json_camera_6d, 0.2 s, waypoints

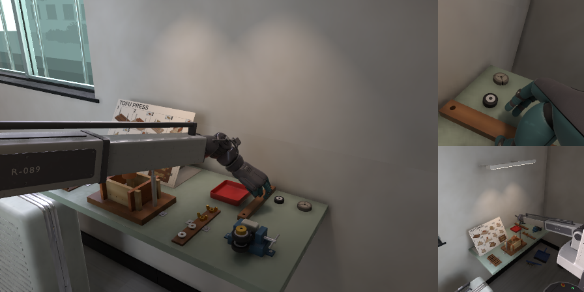R 138 159 1112, 20 73 65, 84 20 -50, 40, tips 15 20 122, 24 75 123, 6 75 123, -9 31 78, -18 32 70. Base. Camera 597, 2 -93 -36
{"arm": {"position": [0.138, 0.159, 1.112], "rotation": [0.497, -0.648, 0.578, 0.844, 0.204, -0.497], "gripper": 0.040, "thumb": [0.015, 0.020, 0.122], "index": [0.024, 0.075, 0.123], "middle": [0.006, 0.075, 0.123], "ring": [-0.009, 0.031, 0.078], "little": [-0.018, 0.032, 0.070]}, "base": [0.000, 0.000, 0.000]}

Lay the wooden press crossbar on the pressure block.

{"arm": {"position": [0.137, 0.166, 1.115], "rotation": [0.497, -0.648, 0.578, 0.844, 0.204, -0.497], "gripper": 0.040, "thumb": [0.015, 0.020, 0.122], "index": [0.024, 0.075, 0.123], "middle": [0.006, 0.075, 0.123], "ring": [-0.009, 0.032, 0.078], "little": [-0.018, 0.033, 0.071]}, "base": [0.000, 0.000, 0.000]}
